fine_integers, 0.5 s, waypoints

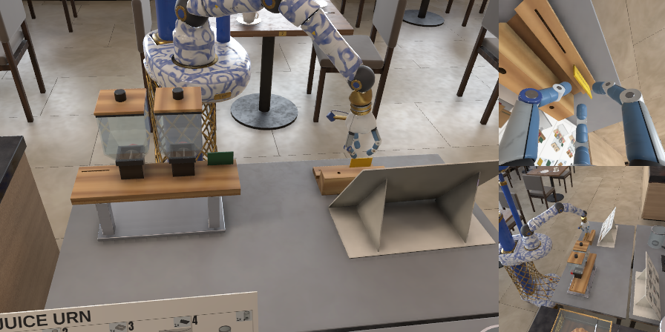R 563 368 93, 5 18 -98, -23 96 16, 38, tips 0 -27 147, 23 13 147, -23 13 146. Base. Camera 1429 -423 891, -71 34 -62, 40 91 3
56296,36803,9271,-3541,30407,2636,3789,0,-2704,14657,2340,1345,14653,-2338,1312,14641,0,0,0

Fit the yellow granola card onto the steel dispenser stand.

56603,36769,5221,-3544,30416,2500,3822,0,-2711,14655,2372,1394,14649,-2347,1313,14635,-9,8,0
